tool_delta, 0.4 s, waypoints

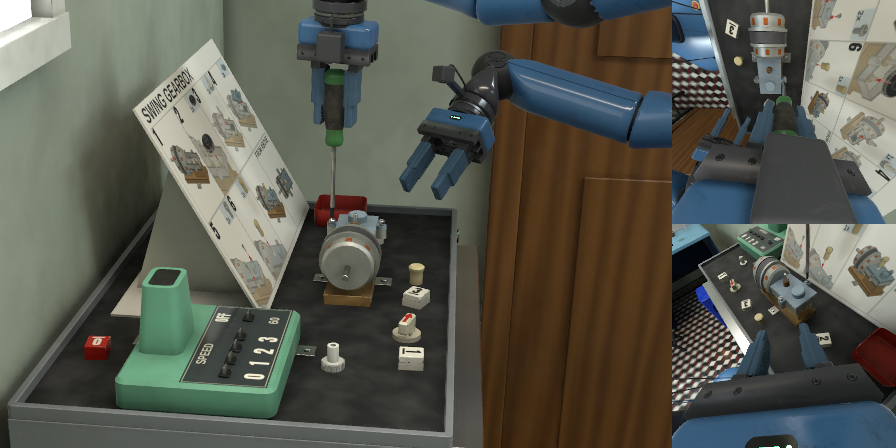R 132 496 1494, -51 55 -66, -79 0 61, 42. L 5 379 1420, -2 100 1, -96 -2 27, 30. Base. Camera 596, 1 35 94, 100 -2 0

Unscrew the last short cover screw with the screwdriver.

R500499500 L500500498500499573470 B500500500
